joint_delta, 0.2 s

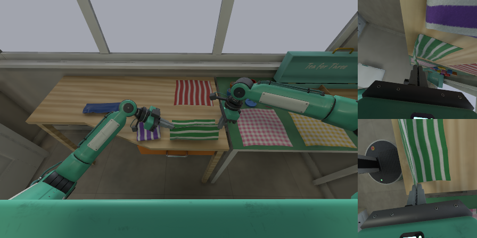R joints 74 49 -89 106 90 -76 -34, 525 -198 835, -14 20 -97, 99 0 -14, 2. L joints 26 28 -35 103 87 -72 132, 520 37 839, -7 -85 -52, 99 0 -13, 2. Torso joints 612. Base. Head 0 52. Camera 130 -1 1395, 61 0 -79, 0 -100 0

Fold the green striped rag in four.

R497481502456532480475502 L518492491470505481515499 B500500500
